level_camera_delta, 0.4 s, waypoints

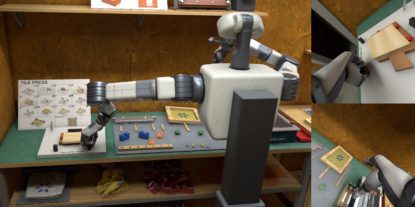R 373 464 1828, 0 100 0, -16 0 99, 96, tips 15 -12 123, 21 106 124, 4 106 125, -13 107 122, -28 104 102. L -315 827 1515, -2 100 -2, 91 2 41, 13, tips 14 -31 124, 24 -58 125, 7 -59 126, -10 -43 56, -22 -42 51. Base. Camera 869, 1 36 93, 100 -4 0

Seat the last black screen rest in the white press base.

R500500500 L499496500500500500516t501507500i500491500m500490499r500502502l500500502 B500500500
